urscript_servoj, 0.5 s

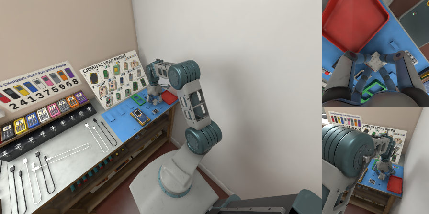R joints 77 -72 35 86 0 59 -104, 542 -197 24, 0 0 -100, -16 99 0, 38, tips 0 -28 158, 28 0 157, 0 28 157, -28 0 157. Torso joints 480. Base. Camera 4 119 666, 54 -37 -76, -57 -82 0
servoj([1.3389, -1.2596, 0.6116, 1.5027, 0.0025, 1.0232, -1.8102])
rq_move(195)
set_thumb([0.000, -0.028, 0.158])
set_index([0.028, 0.000, 0.157])
set_middle([0.000, 0.028, 0.157])
set_ring([-0.028, 0.000, 0.157])
set_torso([0.480])
set_base([0.000, 0.000, 0.0000])

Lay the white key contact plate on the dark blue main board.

rq_move(235)
set_thumb([0.000, -0.020, 0.158])
set_index([0.024, 0.000, 0.158])
set_middle([0.000, 0.019, 0.157])
set_ring([-0.024, 0.000, 0.157])
set_base([0.000, 0.000, 0.0001])
